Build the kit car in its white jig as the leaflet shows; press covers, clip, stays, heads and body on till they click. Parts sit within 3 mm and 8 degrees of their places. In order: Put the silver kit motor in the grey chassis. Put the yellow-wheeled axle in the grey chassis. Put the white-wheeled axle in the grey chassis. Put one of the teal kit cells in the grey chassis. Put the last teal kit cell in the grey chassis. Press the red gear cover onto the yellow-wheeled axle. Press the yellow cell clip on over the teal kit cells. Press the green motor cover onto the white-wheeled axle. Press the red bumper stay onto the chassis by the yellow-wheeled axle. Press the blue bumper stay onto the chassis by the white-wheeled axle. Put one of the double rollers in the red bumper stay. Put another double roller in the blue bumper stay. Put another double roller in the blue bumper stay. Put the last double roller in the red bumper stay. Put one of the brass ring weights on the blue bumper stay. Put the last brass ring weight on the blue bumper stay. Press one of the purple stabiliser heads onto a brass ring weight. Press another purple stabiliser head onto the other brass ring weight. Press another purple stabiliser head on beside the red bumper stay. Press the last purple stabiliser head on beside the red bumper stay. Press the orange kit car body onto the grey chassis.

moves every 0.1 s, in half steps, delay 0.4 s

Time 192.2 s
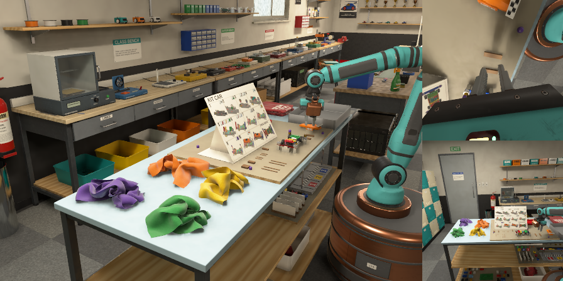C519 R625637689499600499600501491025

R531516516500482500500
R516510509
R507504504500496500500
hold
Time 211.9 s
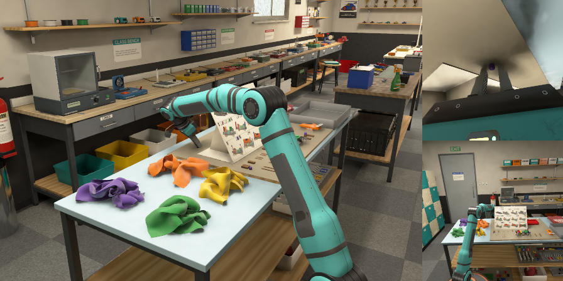C519 R484649651549583526453500588013

R501484498
R501468498
R503436499
R505406498
R512380499
R518364500
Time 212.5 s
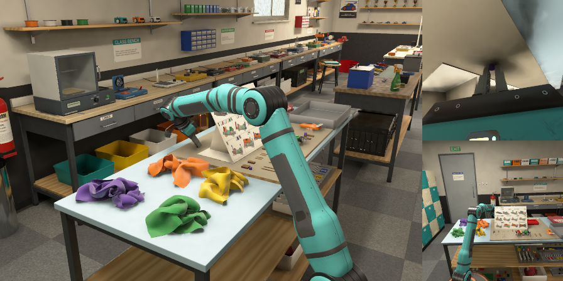C519 R484649651549583526453500588012

R524356501
R530352502
R536352501
R542352502
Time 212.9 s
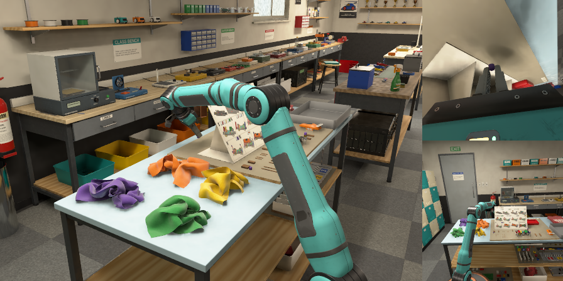C519 R485635651549583526453499588012

R547356500
R552358500
R562362499
R573368495
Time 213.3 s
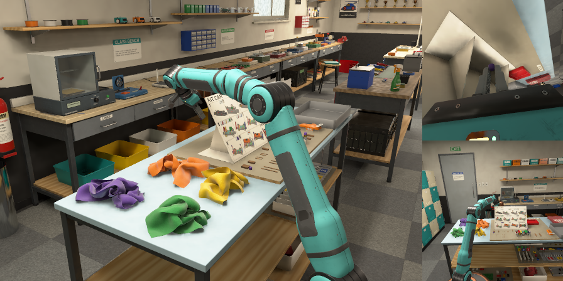C519 R489612652549583526453500588012

R592386488
R610410481
R626448476
R636484474
